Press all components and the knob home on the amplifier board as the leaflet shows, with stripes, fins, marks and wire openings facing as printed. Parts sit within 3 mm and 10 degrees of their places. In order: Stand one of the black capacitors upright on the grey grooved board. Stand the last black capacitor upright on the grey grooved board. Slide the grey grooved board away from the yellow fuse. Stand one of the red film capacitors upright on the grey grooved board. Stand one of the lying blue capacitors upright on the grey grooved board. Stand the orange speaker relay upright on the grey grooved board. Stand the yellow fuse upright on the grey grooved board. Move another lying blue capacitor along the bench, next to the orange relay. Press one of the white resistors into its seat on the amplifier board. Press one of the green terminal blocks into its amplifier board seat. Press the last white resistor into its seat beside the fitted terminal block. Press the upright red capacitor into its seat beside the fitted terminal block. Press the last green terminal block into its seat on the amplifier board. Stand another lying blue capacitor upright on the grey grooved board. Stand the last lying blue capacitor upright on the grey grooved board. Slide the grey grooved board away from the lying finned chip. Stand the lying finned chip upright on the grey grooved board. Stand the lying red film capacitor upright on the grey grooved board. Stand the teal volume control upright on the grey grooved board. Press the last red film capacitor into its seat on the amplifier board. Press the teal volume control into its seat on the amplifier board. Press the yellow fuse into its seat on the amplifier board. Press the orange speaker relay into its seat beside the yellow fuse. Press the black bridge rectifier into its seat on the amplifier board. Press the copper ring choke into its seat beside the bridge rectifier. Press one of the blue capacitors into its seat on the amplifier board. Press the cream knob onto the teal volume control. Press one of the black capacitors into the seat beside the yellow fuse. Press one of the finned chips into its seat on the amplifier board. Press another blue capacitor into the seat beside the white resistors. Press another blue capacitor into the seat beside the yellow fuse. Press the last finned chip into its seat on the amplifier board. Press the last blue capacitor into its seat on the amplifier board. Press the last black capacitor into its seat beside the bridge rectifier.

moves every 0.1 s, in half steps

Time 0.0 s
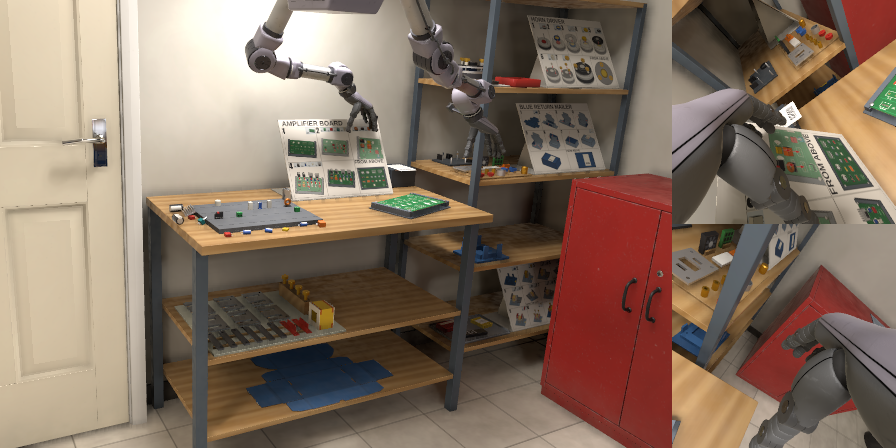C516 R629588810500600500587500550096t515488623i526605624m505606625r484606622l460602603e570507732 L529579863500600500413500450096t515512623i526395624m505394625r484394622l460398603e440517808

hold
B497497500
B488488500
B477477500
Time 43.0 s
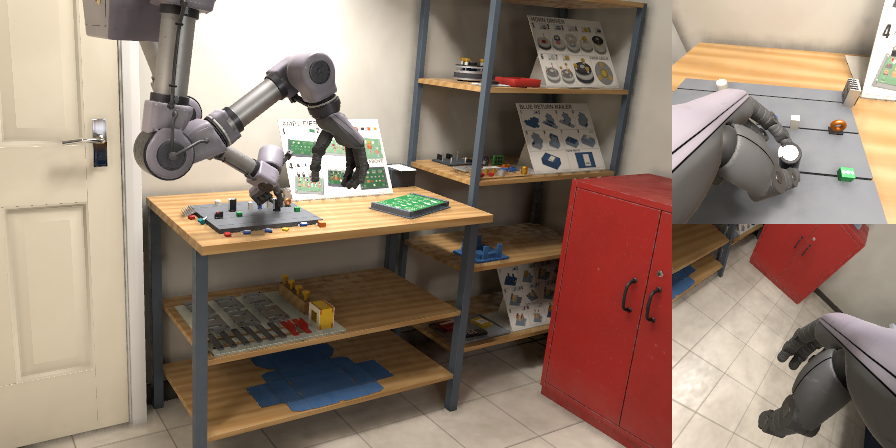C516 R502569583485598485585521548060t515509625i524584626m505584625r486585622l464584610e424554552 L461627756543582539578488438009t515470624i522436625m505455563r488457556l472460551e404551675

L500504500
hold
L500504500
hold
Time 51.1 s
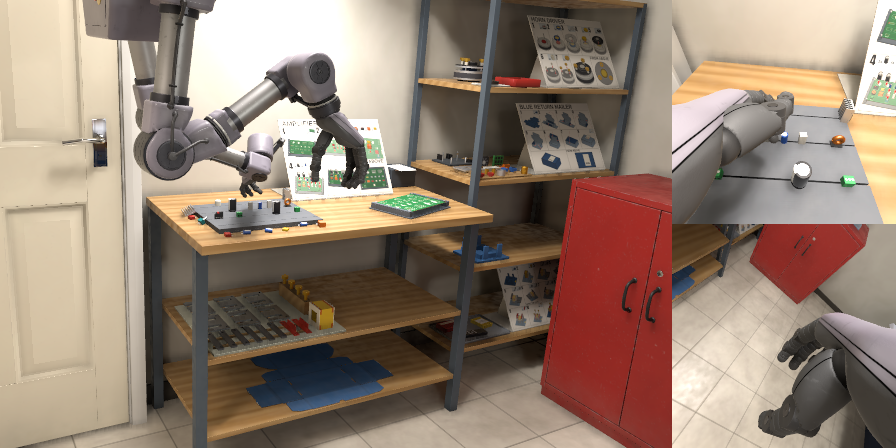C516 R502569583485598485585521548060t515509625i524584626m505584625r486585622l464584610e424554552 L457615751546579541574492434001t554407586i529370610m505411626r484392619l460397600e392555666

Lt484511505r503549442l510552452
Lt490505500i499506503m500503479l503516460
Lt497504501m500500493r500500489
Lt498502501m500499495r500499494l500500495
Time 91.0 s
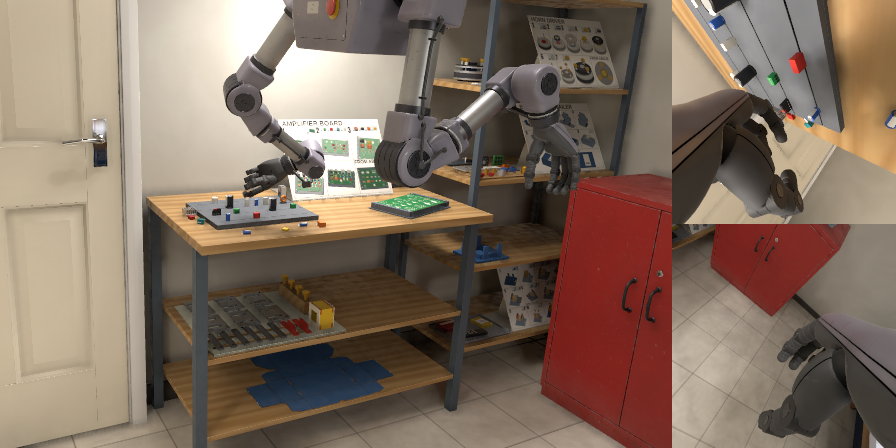C516 R614569596485598485585521548060t515509625i524584626m505584625r486585622l464584610e536554565 L441611725421519442539443428019t516477608i523430609m505456574r489460566l473462559e442538687

L556512504414520472500
L559512509413524468500
L561512513416526461500
L562514514421528457500
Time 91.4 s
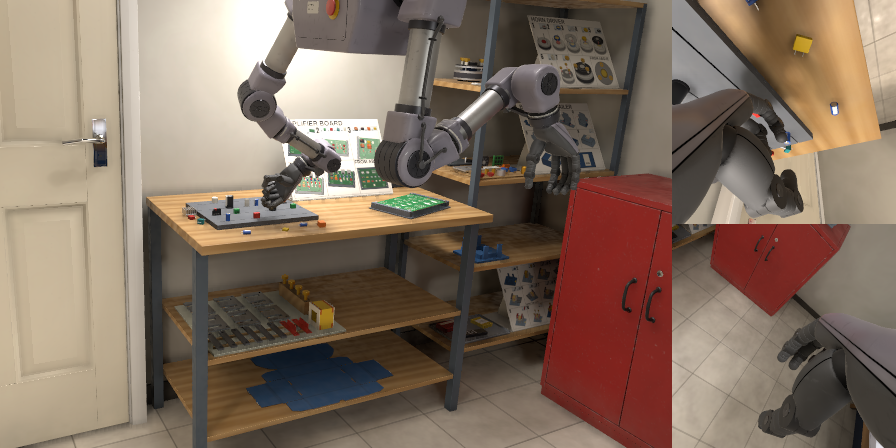C516 R615569596485598485585521548060t515509625i524584626m505584625r486585622l464584610e536554565 L451612727415506448514407466019t516477608i523430609m505456574r489460566l473462559e451542695

L564514518426532453500
L567516518430534449500
L571516521434534444500
L573518524436536440500
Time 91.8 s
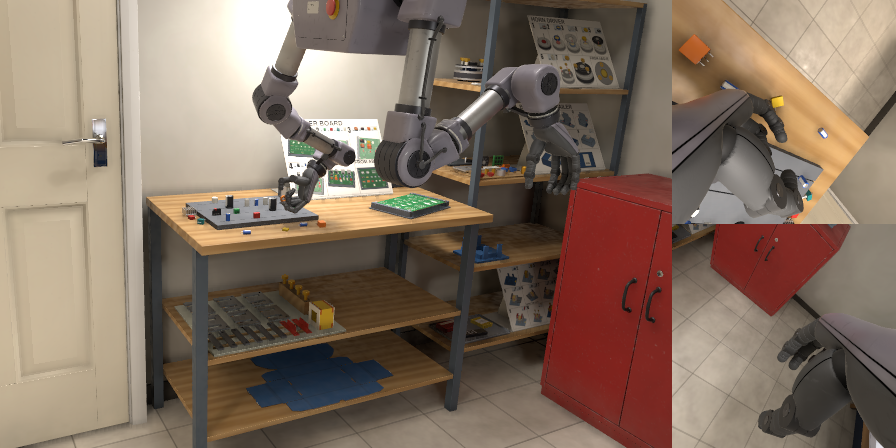C516 R614569596485598485585521548060t515509625i524584626m505584625r486585622l464584610e536554565 L467617732408520466471408525019t516477608i523430609m505456574r489460566l473462559e460544702

L577520524441540435500
L581522522447540434500
L582520524455538432500
L582518524460536433500
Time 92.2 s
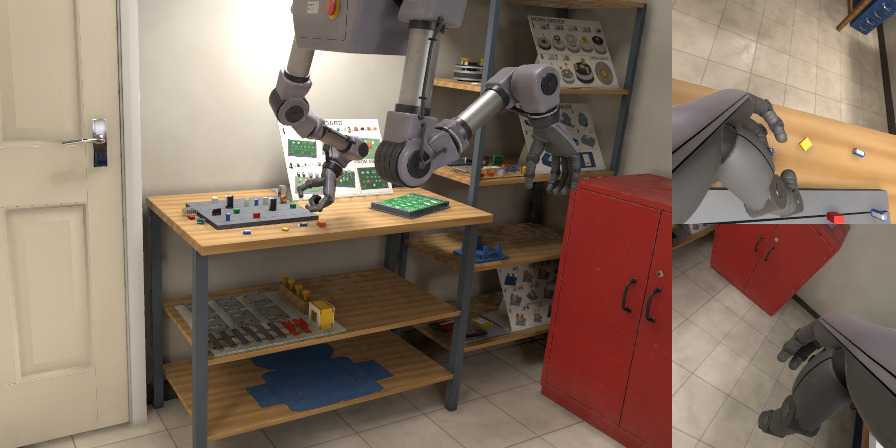C516 R615569596485598485585521548060t515509625i524584626m505584625r486585622l464584610e536554565 L484622738418554479447445565019t516477608i523430609m505456574r489460566l473462559e471545709

L578516521467534436500
L570516516473530444500
L563514516478528448500
L555512514485522455500
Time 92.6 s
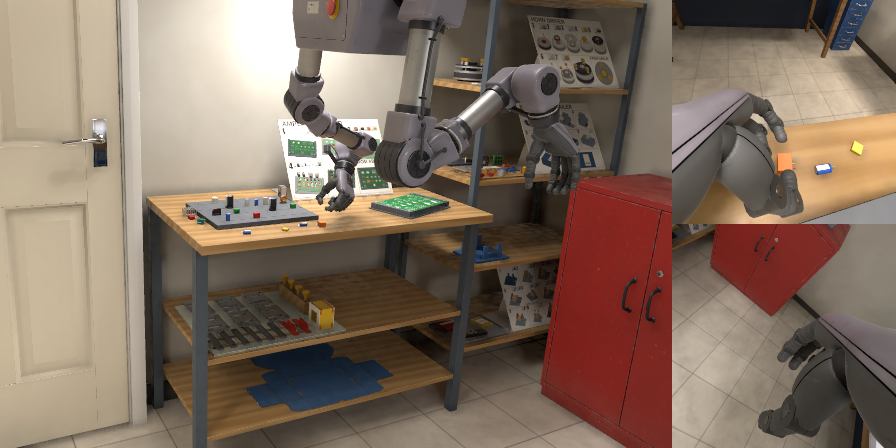C516 R615569596485598485585521548060t515509625i524584626m505584625r486585622l464584610e536554565 L498626742438577482447477582019t516477608i523430609m505456574r489460566l473462559e481545714

L544516511488516465500
L532522507492512475500
L518524503496508486500
L505520501
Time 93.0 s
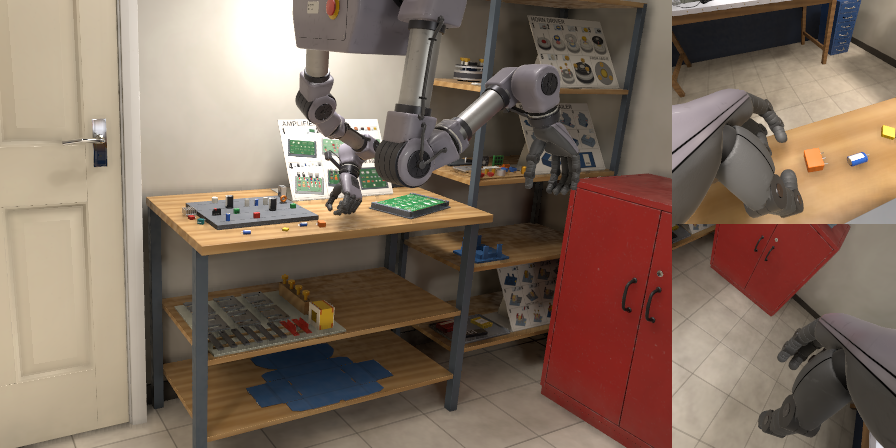C516 R615569596485598485585521548060t515509625i524584626m505584625r486585622l464584610e536554565 L506631744453586482453492588019t516477608i523430609m505456574r489460566l473462559e489544717

L500512500
hold
hold
L477512488
